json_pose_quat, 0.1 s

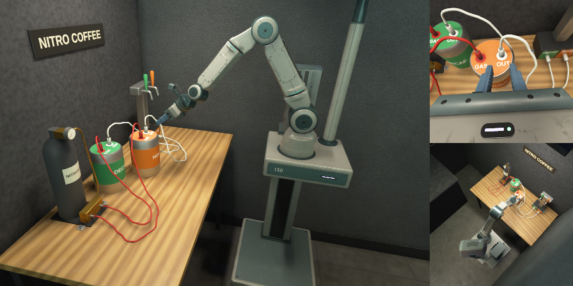R 126 -608 259, 3 -77 -64, -100 -3 0, 30. Base. Camera 1192 -129 738, -87 -19 -45, -23 97 4
{"arm": {"position": [0.126, -0.608, 0.259], "rotation": [0.294, 0.651, -0.630, 0.305], "gripper": 0.030}, "base": [0.000, 0.000, 0.000]}

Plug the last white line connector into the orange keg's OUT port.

{"arm": {"position": [0.125, -0.578, 0.283], "rotation": [0.293, 0.651, -0.630, 0.304]}}
